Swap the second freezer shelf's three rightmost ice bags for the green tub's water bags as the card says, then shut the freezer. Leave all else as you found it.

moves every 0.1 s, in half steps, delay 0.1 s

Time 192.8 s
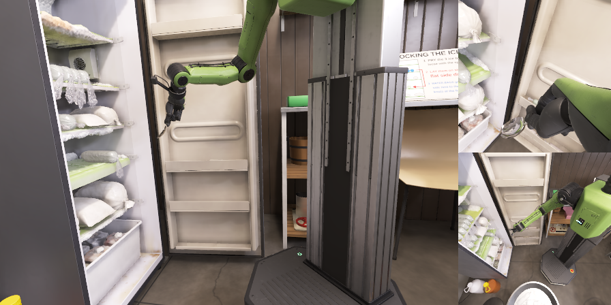C511 R436517505471596500494499600000t532560608i520541616m505533576r490538559e514465517

R427422528508504518500
R429422527506504519500
R429420527506504519500
R429420527505504520500
R430420529505502520500
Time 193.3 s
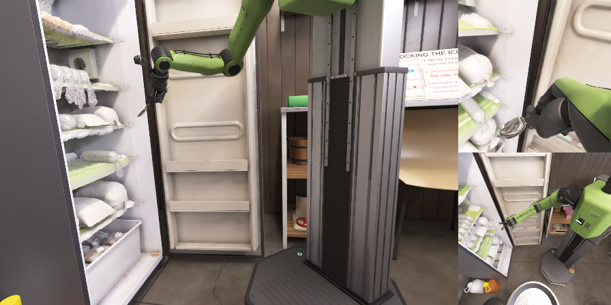C511 R416496512456590507499492600000t532560608i520541616m505533576r490538559e502457518

R432420528503502521500
R432418528501502522500
R432418528499502522500
R433420528497502523500
R439424525495502524500
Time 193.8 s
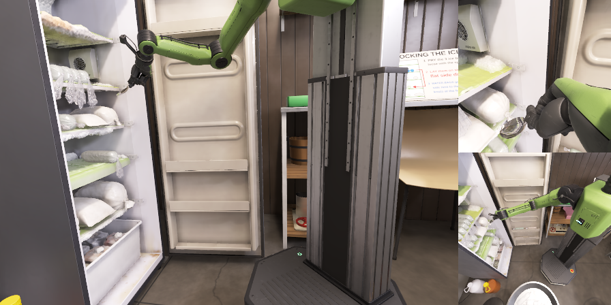C511 R395473520439579508503492600000t532560608i520541616m505533576r490538559e492449518

R448432521496502521500
R469458514497502512500
hold
R500498500501500502500
hold
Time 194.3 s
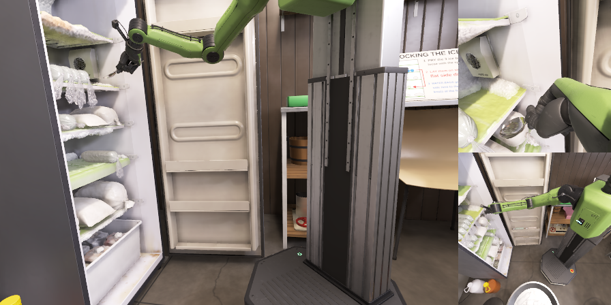C511 R388464522432573507505495600000t532560608i520541616m505533576r490538559e488446518

R500500500
R487508499498496501500
R471516498496492502500
R462520499496490500500
R464516498497490499500
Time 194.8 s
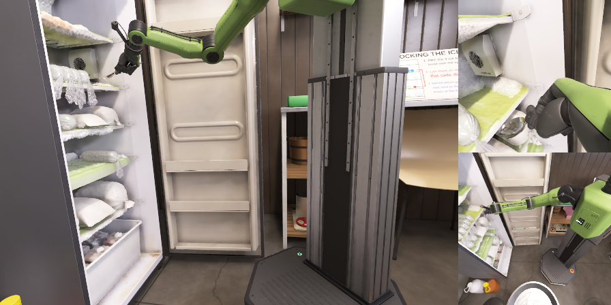C511 R384466522431572503501497600000t532560608i520541616m505533576r490538559e486447515

R471510498498492501500
R478504499498494501500
R482502499498496501500
R482502499498496501500
R484504498
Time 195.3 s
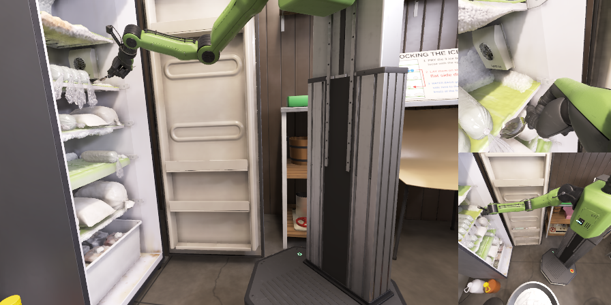C511 R377468522431573497495499600000t532560608i520541616m505533576r490538559e483447511

R487504499498498501500
R488502499500498500500
R488502499499498498500
R487500499500498500500
R487502499500498500500
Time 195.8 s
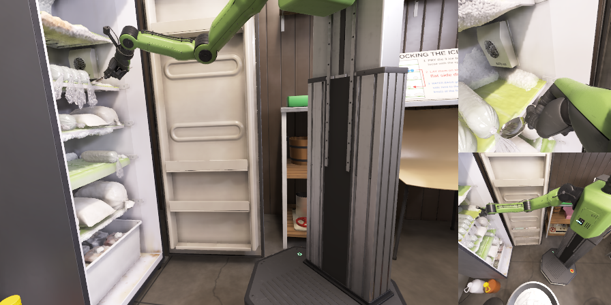C511 R373469522432573494492500600000t532560608i520541616m505533576r490538559e481447509

R491502500500498500500
hold
hold
hold
hold
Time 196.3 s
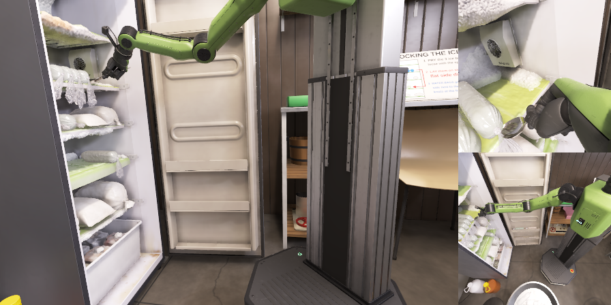C511 R372469522431573493491501600000t532560608i520541616m505533576r490538559e480447508

R498508501499500507500
R497514503497498512500
R497516503495498518500
R495518504494496516500
R497518503494496516500
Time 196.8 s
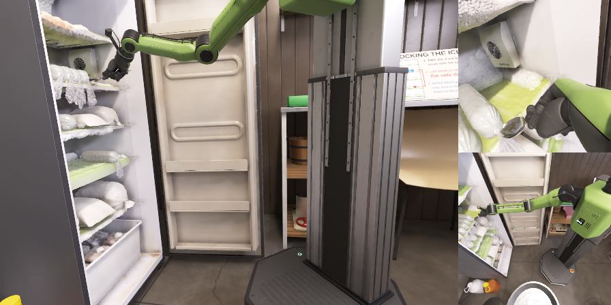C511 R372470522425565490489502599000t533561608i520541616m505533576r490538559e484448511

R497516503493496514500
R496514502497496508500i500499500
Rt489495505
Rt490494505m500500498
hold
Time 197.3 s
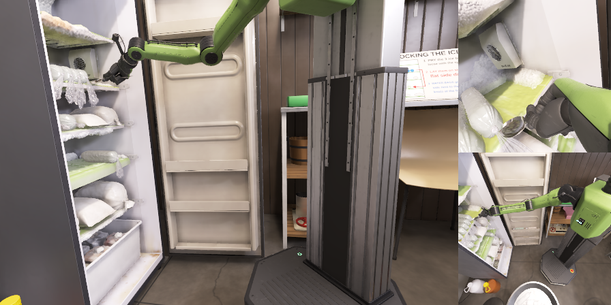C511 R371472522420558486486505599000t533561608i520542616m505533576r490538559e486449514

hold
R490506502501498497500
R482504504503496497500
R477504504505494496500
R477504504
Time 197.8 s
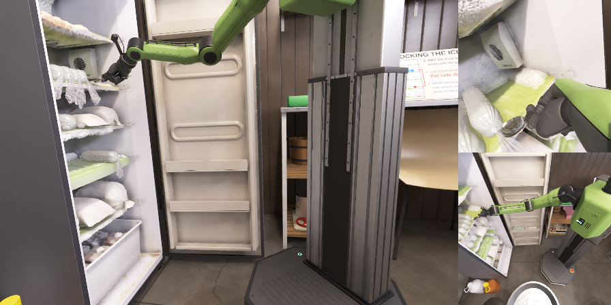C511 R369472523421559485484503599000t533561608i520542617m505533576r490538559e485448512

R476504504501496497500
R473506503501496497500
R475506503
R478504505499498498500
R479504507
